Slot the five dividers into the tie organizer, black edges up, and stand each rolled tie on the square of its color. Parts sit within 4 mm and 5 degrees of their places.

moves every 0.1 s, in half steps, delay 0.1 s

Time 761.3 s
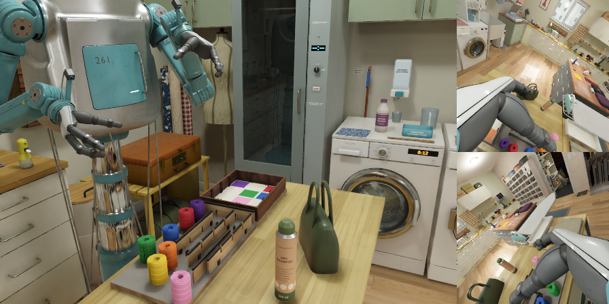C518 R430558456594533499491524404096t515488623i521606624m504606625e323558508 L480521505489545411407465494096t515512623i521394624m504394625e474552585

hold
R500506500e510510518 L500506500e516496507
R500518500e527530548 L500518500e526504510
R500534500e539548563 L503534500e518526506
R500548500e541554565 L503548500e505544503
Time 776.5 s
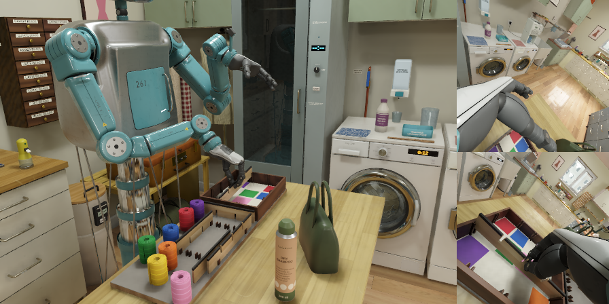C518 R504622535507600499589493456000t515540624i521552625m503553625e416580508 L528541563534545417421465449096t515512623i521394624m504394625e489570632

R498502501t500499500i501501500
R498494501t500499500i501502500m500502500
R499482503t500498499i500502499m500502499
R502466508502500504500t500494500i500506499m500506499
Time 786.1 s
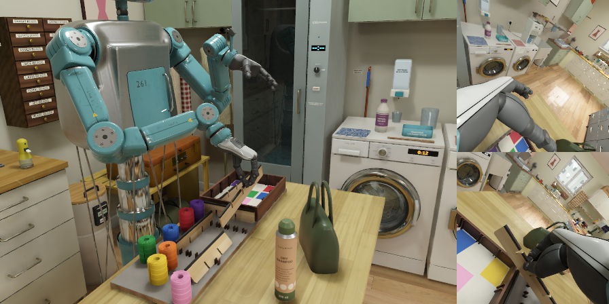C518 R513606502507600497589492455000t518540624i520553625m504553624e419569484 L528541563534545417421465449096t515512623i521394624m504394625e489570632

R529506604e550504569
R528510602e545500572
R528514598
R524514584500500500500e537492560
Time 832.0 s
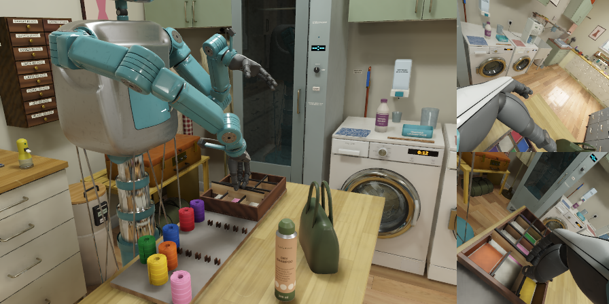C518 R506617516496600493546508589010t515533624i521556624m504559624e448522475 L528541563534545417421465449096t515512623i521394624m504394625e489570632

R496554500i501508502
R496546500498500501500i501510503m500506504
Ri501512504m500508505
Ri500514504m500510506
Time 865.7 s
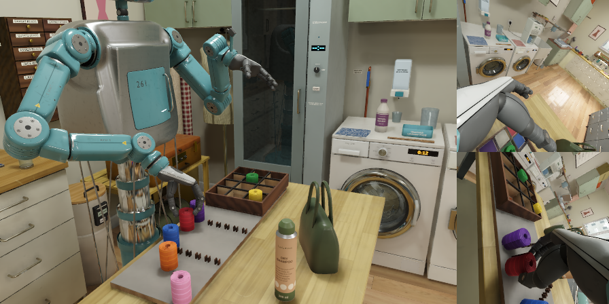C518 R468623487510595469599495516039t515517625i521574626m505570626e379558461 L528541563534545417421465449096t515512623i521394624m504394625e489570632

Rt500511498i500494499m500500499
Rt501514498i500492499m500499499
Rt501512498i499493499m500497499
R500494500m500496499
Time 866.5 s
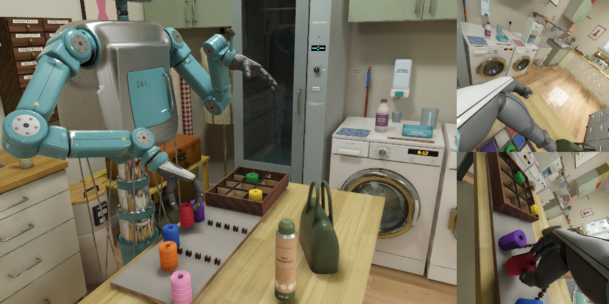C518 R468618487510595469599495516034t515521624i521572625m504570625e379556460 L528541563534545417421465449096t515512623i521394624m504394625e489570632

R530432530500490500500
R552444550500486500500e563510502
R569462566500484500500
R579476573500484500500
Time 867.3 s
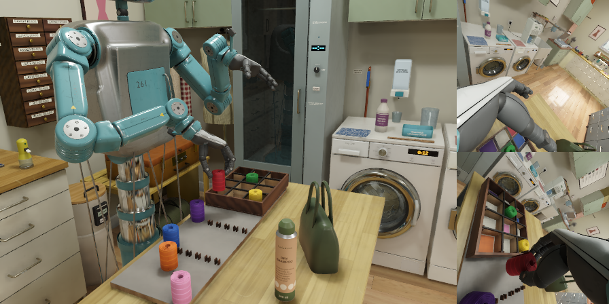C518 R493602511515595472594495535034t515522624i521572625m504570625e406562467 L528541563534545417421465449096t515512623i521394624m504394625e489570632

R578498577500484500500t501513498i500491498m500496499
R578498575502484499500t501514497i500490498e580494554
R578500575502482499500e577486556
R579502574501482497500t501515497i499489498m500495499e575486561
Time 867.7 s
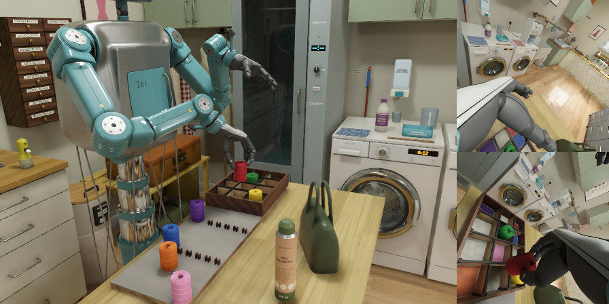C518 R510601527518595474588496546033t515522624i521571625m504569625e425563478 L528541563534545417421465449096t515512623i521394624m504394625e489570632

R580506576499484498500
R579508574500484500500
R579508574502484499500
R572512569502484499500e558464572
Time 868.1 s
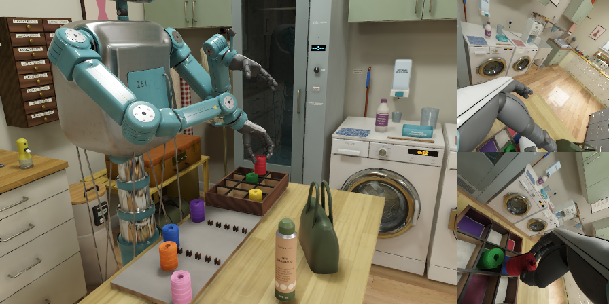C518 R528603544521595476582496557032t515522624i521570625m504569625e440559493 L528541563534545417421465449096t515512623i521394624m504394625e489570632

R560514557501488497500e553454563
R545514540501494497500e540458549
R529510526e524472535
R515506513e512488521
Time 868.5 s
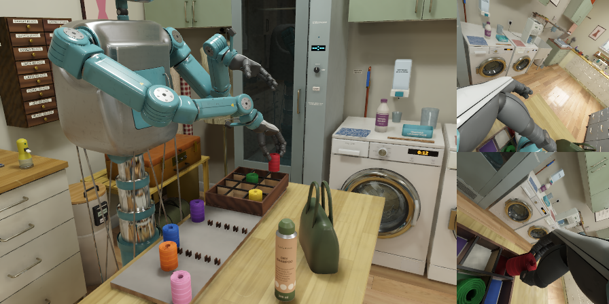C518 R539605555524595478578495563032t515523624i521570625m504568625e451550507 L528541563534545417421465449096t515512623i521394624m504394625e489570632

R506502504t501512497i500492498m500497499e505496506
Rt501510498i500493498
hold
hold
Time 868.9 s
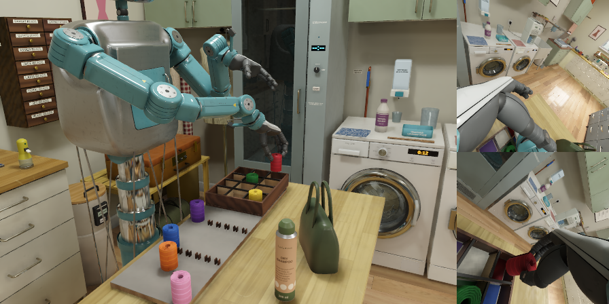C518 R541606556524595478578495563032t515522624i521570625m504568625e453548510 L528541563534545417421465449096t515512623i521394624m504394625e489570632

R503516501i500493499m500498500
R503534501e504496513
R501548502
R502554499
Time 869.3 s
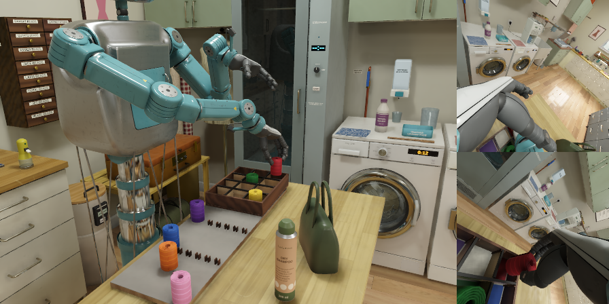C518 R541611556524595478578495563033t515522624i521571625m504569625e453548511 L528541563534545417421465449096t515512623i521394624m504394625e489570632

R498552501
R500538500
R500526500
R500516500
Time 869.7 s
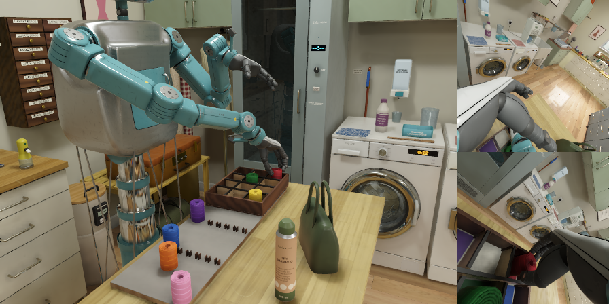C518 R541621556524595478578495563033t515522624i521571625m504569625e453551518 L528541563534545417421465449096t515512623i521394624m504394625e489570632

hold
hold
hold
Rt501508499i500494499
Rt500503500i500498500m500499500
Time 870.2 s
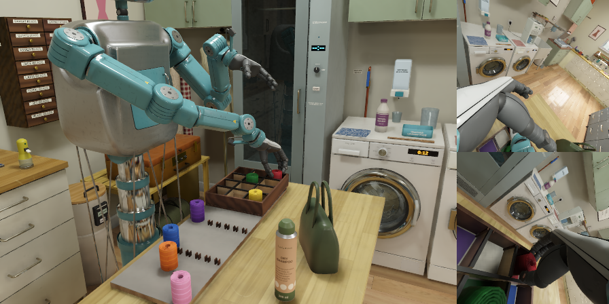C518 R541621556524595478578495563033t515522624i521571625m504569625e452551519 L528541563534545417421465449096t515512623i521394624m504394625e489570632

Rt500499500i500501500m500501500
Rt500499500i500502500m500502500
Rt500499500i500502500m500502500
Rt500498500i500503500m500503500
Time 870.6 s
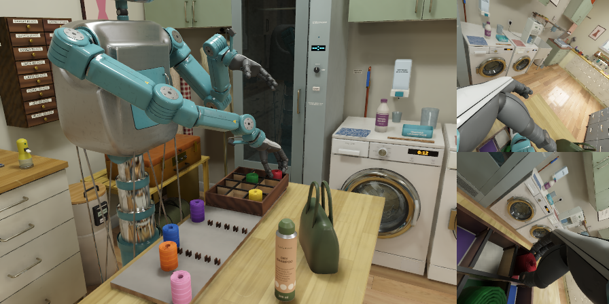C518 R541621556524595478578495563037t515520624i521572625m504571626e452551519 L528541563534545417421465449096t515512623i521394624m504394625e489570632

Rt500495500i500506500m500507500
Rt501494500i500507500
Rt501494500i500507500
Rt501493500i500508500
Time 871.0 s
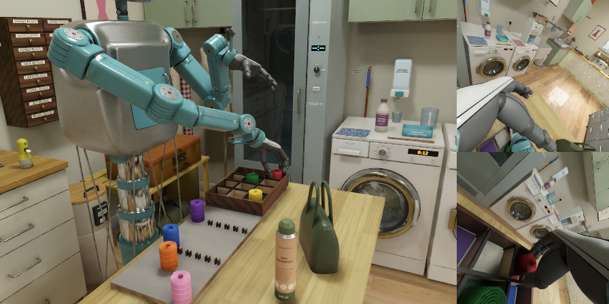C518 R541621556524595478578495563042t515519624i521574625m504577626e452551519 L528541563534545417421465449096t515512623i521394624m504394625e489570632

hold
Rt500492500i501508500
Ri501509501
R500492500
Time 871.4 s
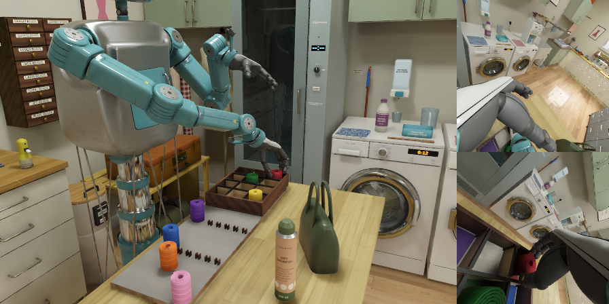C518 R541621556524595478578495563044t515518624i521575624m504578626e453551519 L528541563534545417421465449096t515512623i521394624m504394625e489570632

R497480499t500492501i501509501
R491464487t500494501i501500500
R480454474500502500500t500502500i500495500
R459462449500508500500t500505500
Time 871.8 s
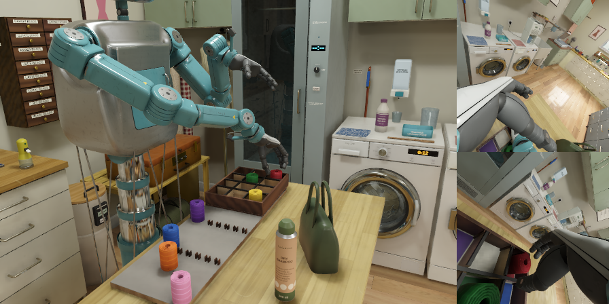C518 R540616555524595478578495563056t515510625i522582625m504578626e452551514 L528541563534544417421465449096t515512623i521394624m504394625e489570632

R438474428500514500500t500506500e460514393
R428486418500518500500e448516394
R426490414501520502500
R426494414501520502500i500499500
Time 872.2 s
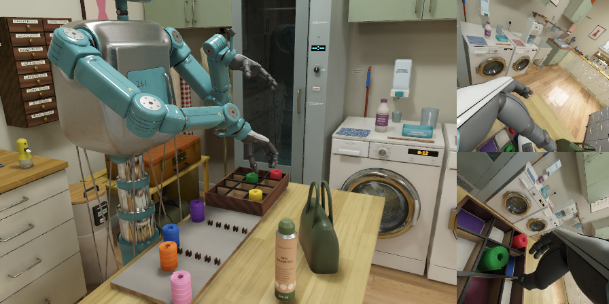C518 R527611539522595476584494554048t515515625i521578626m504578626e444553492 L528541563534544417421465449096t515512623i521394624m504394625e489570633

R426496414499520503500
R426500414498520501500
R427500416500520500500
R427502416501520502500e427496438
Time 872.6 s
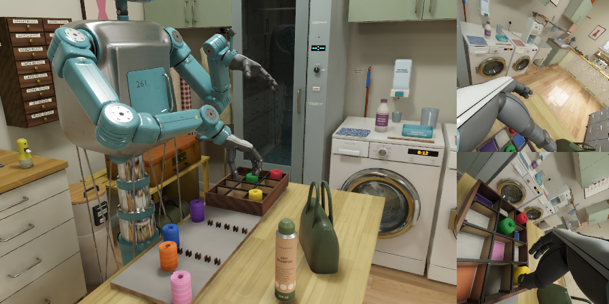C518 R511610521518595473591495541047t515516625i521578626m504578626e429556476 L528541563534544417421465449096t515512623i521394624m504394625e489570632

R426502414499520503500e426488441
R426502414498520501500e421486448
R427502416500520500500e417484454
R427504416500520500500e417478459
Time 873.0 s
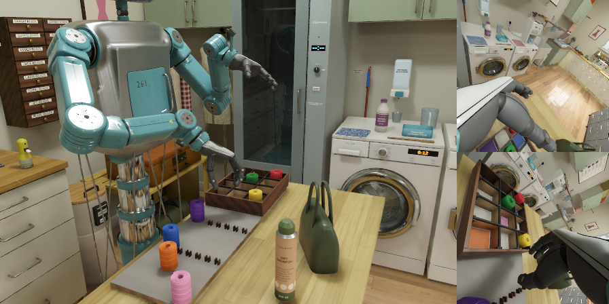C518 R495610503514595471596495527047t515516625i521578626m504578626e413555463 L528541563534544417421465449096t515512623i521394624m504394625e489570632

R429506415500520500500
R429508415501520502500
R428510413499520503500
R427510416498520501500
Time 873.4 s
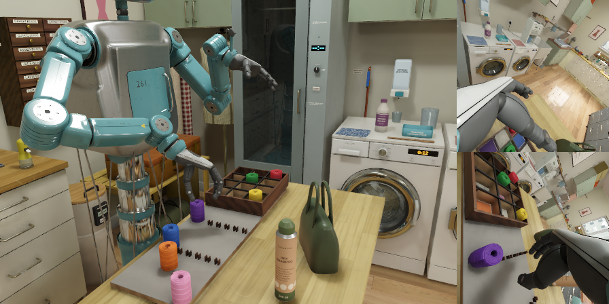C518 R477611482508595469599495511047t515516625i521578626m504578626e390548454 L528541563534545417421465449096t515512623i521394624m504394625e489570633

R430510418500518500500
R438512428500514500500
R450510440500510500500
R464510460500506500500
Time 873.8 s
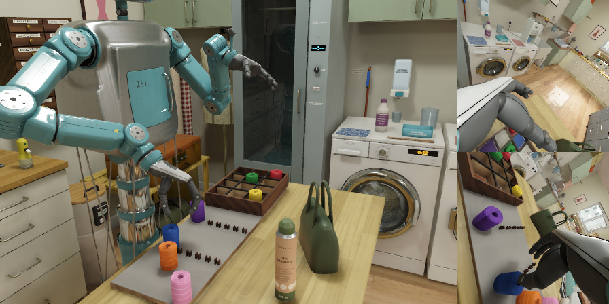C518 R465613468505595469600495501047t515516625i521578626m504578626e379541451 L528541563534545417421465449096t515512623i521394624m504394625e489570633

R479506475
R489504487
hold
R500500500
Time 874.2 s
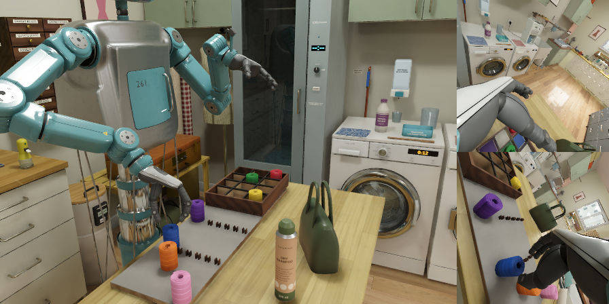C518 R460614463505595469600495499047t515516625i521578626m504578626e374537451 L528541563534545417421465449096t515512623i521394624m504394625e489570632

hold
R501502502
R501518502
R501534502
R499538503e513516505
R498530501e511512504
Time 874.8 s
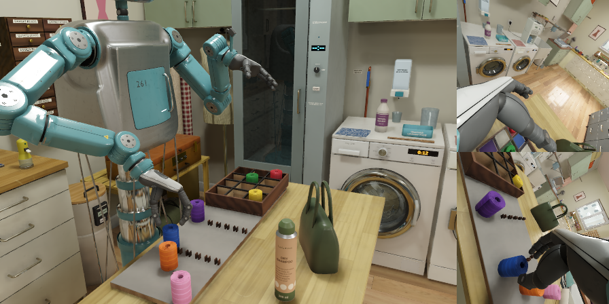C518 R461618463505595469600495499047t515516625i521578626m504578626e375540451 L528541563534545417421465449096t515512623i521394624m504394625e489570632

R500518500
R500512500
hold
hold
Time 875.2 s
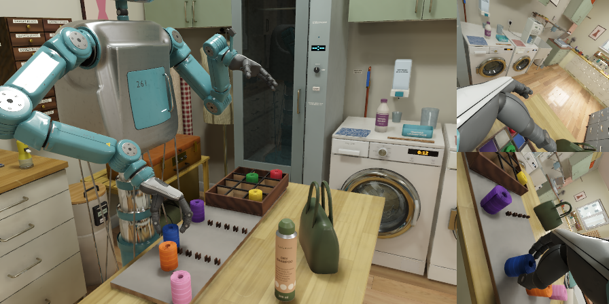C518 R460623463505595468600495499047t515516625i521578626m504578626e376542452 L528541563534545417421465449096t515512623i521394624m504394625e489570632

hold
Rt500505500i500494500m500495500
hold
Rt500505500i500494500m500495500
Rt500500499i500499500m500494500
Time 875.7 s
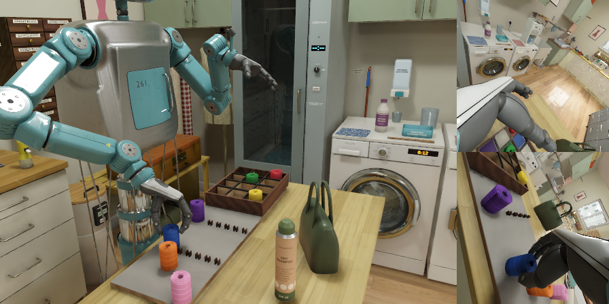C518 R461623463505595469600495499041t515518625i521574626m504574626e376542452 L528541563534545417421465449096t515512623i521394624m504394625e489570632

Rm500495500
Rm500494500
Rt500507499i500495499m500499499
Rt500514498i499491498m500499498
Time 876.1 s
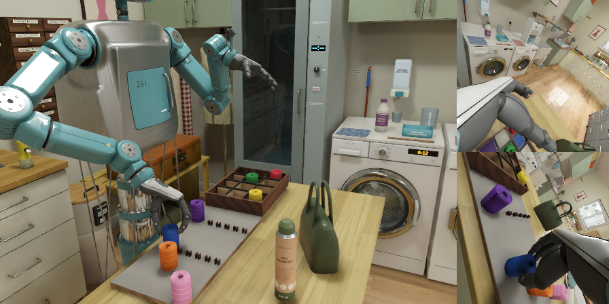C518 R461623463505595469600495499039t515517624i521573626m504570626e376542452 L528541563534545417421465449096t515512623i521394624m504394625e489570632

Rt500512499i499494499m500500499
Rt501511499i499493499m500498499
R500494500t501511498m500497499
R500486500t501511498i500491498m500495499
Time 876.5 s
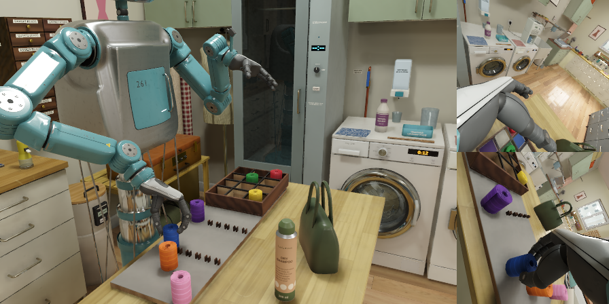C518 R461623463505595469600495499036t515521624i521572626m504571625e376542452 L528541563534545417421465449096t515512623i521394624m504394625e489570632

R500470500t501511498i500490498
R500450500t501511498
R509436509t501512498
R527430527501496502500
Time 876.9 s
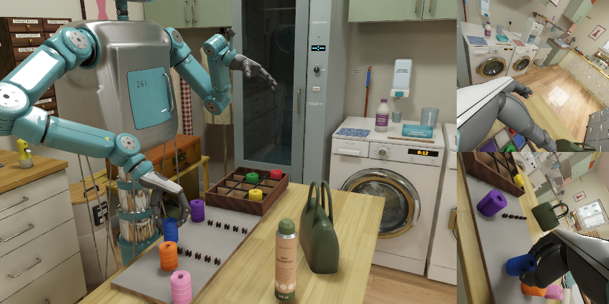C518 R460616463505595469600495499034t515521624i521570625m504569625e375538451 L528541563534545417421465449096t515512623i521394624m504394625e489570632

R545442547501492502500
R562462565500490500500t501513498
R570478577500490500500i500491498m500496499
R572484578500490500500e585544518
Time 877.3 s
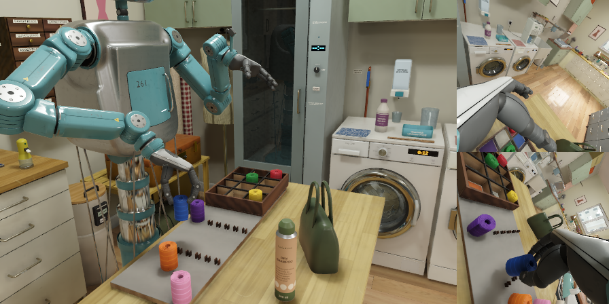C518 R469605473506595469600495504033t515522624i521570625m504569625e382540450 L528541563534545417421465449096t515512623i521394624m504394625e489570632

R572488578500490500500t501513497e588540523
R573492580499490498500e589538532
R573496580499490498500t501514497i499490498
R572496578500490500500
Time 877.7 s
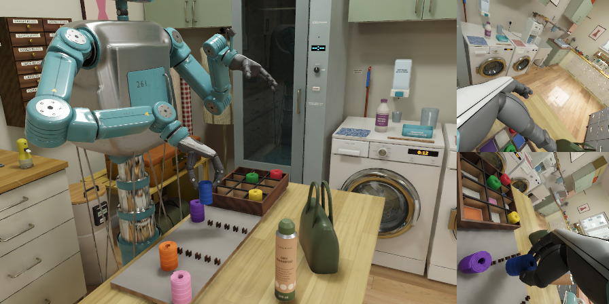C518 R485602489508595469599495511032t515522624i521570625m504569625e400549455 L528541563534545417421465449096t515512623i521394624m504394625e489570632

R572496578500490500500
R572498578500488500500t501514497
R574500577500488500500e581510556
R572502578500490500500e579506559
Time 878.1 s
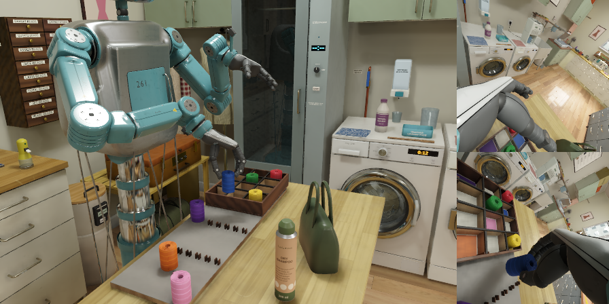C518 R501601506510595470598495519032t515522624i521570625m504569625e418554466 L528541563534545417421465449096t515512623i521394624m504394625e489570632

R573504580501490497500e574504564
R573506580501490497500
R572508578500490500500
R571508576500490500500
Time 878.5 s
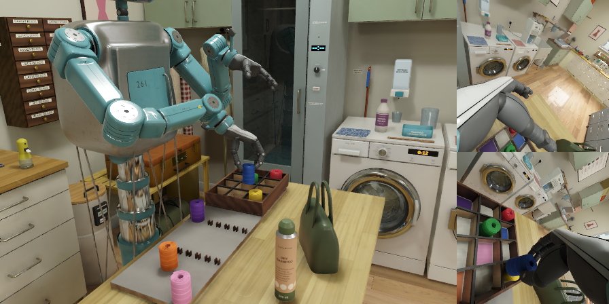C518 R518603525513595471596495527032t515522624i521570625m504569625e438555484 L528541563534545417421465449096t515512623i521394624m504394625e489570632

R563510569502490499500
R554514558
R539512543501496497500e529488550
R525510528e521484530
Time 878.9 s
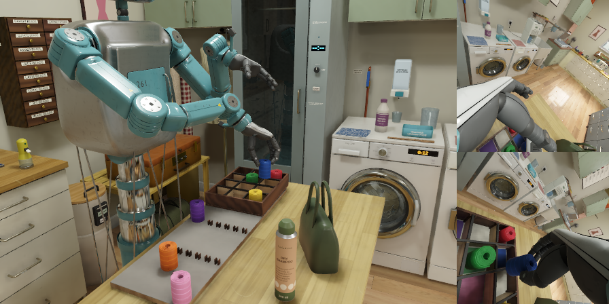C518 R531605539514595472595496532032t515522624i521570625m504569625e447553498 L528541563534545417421465449096t515512623i521394624m504394625e489570632

R513506513
R506502504500500500500
R500500500
hold
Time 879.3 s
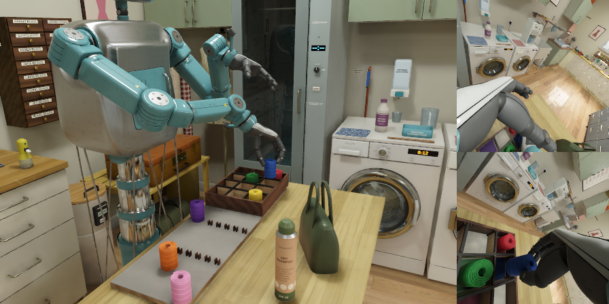C518 R534606542515595472594495533032t515522624i521570625m504569625e449552500 L528541563534545417421465449096t515512623i521394624m504394625e489570632

hold
hold
R500516500e504496500
R500532500e505496502
R500548500t500514497i500490497e501504511
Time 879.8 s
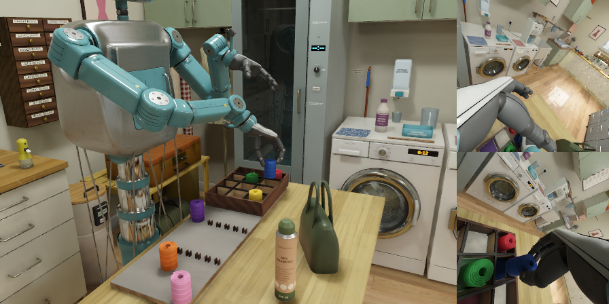C518 R534607542515595472594495533032t515522624i521570625m504569625e449551500 L528541563534545417421465449096t515512623i521394624m504394625e489570632

R500554500
R498550501
R498540501
R500526500
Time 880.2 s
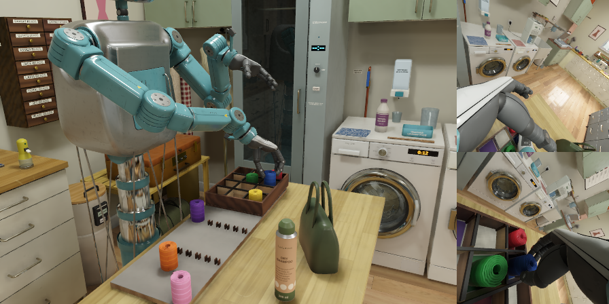C518 R534618542515595472594495533032t515522624i521569625m504569625e449554504 L528541563534545417421465449096t515512623i521394624m504394625e489570632

R502516499
hold
R500502500
hold
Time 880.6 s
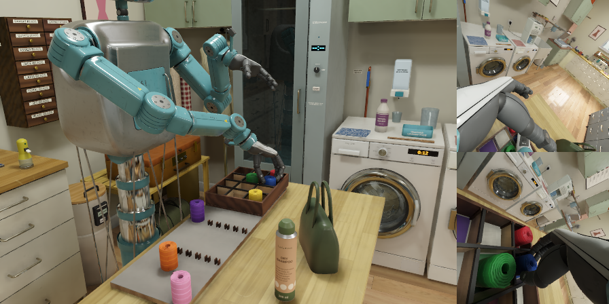C518 R534622542515595472594495533032t514522624i521569625m504569625e448555506 L528541563534545417421465449096t515512623i521394624m504394625e489570632

hold
Rt501511498i500493499m500497499
Rt500504500i500498500m500499500
Rt500499500i500501500m500501500
Rt500499500i500501500m500501500
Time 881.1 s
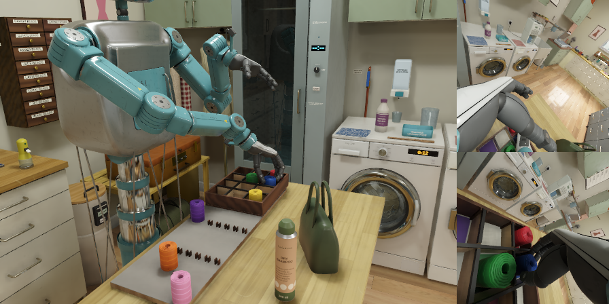C518 R534622542515595472594495533033t514521624i521570625m504569625e448555506 L528541563534545417421465449096t515512623i521394624m504394625e489570632

Rt500499500i500502500m500502500
Rt500498500i500502500m500503500
Rt500495500i500505500m500507500
Rt501495500i500506500
Rt501497500i500504500
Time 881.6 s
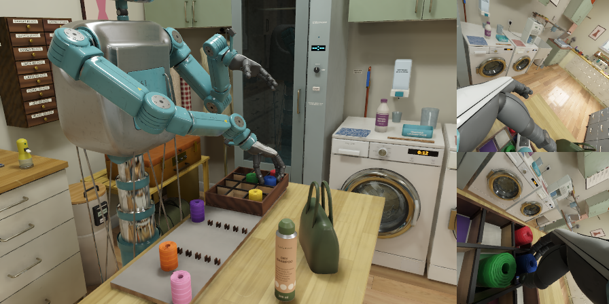C518 R534622542515595472594495533044t514516624i521576625m504576625e448555506 L528541563534545417421465449096t515512623i521394624m504394625e489570632

Rt501499500
R500498500
R500490500i500502500
R499480498i500501500
R495464489
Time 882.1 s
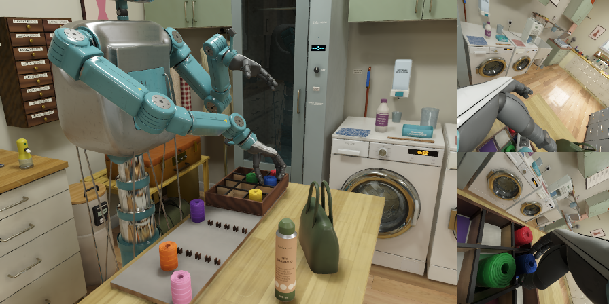C518 R534620542515595472594495533047t515516624i521578625m504577625e448554504 L528541563534545417421465449096t515512623i521394624m504394625e489570632

R488456472
R474462444500504500500
R463476416500508500500e467494416
R456484403500512500500e459492413
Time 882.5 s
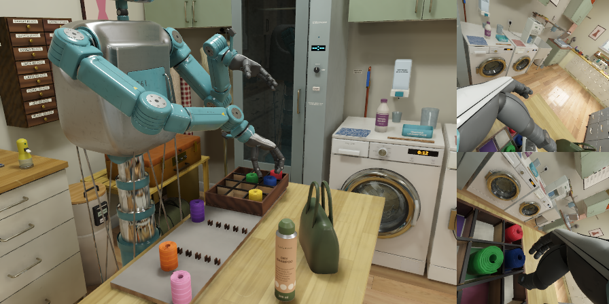C518 R531613536515595472595495532047t515516624i521578625m504577625e446553495 L528541563534544417421465449096t515512623i521394624m504394625e489570632

R456490401500512500500
R455494400500512500500
R455496400498514501500
R455496400498514501500
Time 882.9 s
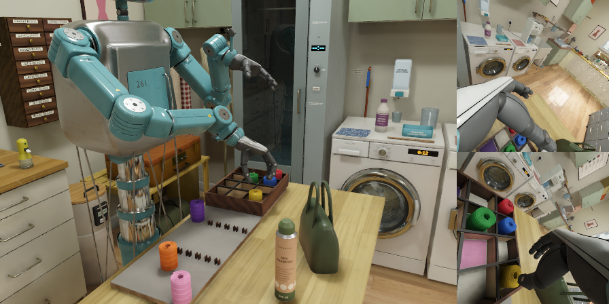C518 R521610515513595471597494524047t515516624i521578625m504577625e436552478 L528541563534544417421465449096t515512623i521394624m504394625e489570632

R455498400501512502500e443484439
R455498400501512502500e443478443
R455498400500514500500e442480451
R456502401500514500500e440482456
